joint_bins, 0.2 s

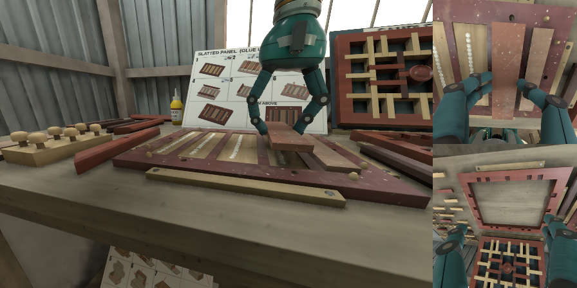R joints 125 117 -58 134 108 -102 -42, 370 -371 202, 29 -17 -94, 2 98 -17, 126, tips 0 -75 146, 12 74 147, -12 74 147. L joints 137 41 -92 101 -71 77 -4, 448 -24 51, 0 0 -100, 1 -100 0, 40, tips 0 29 146, 12 -28 147, -12 -28 147. Torso joints 347. Base. Head 14 17. Camera 181 23 93, 93 23 -30, 25 -97 0

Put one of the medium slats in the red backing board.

128 128 128 128 128 128 128 255 128 128 128 128 128 128 128 128 128 126 127 127 128 126 127 129 51 128 128 128 128 128 128 128 128 128 128 128 128 128 128 128
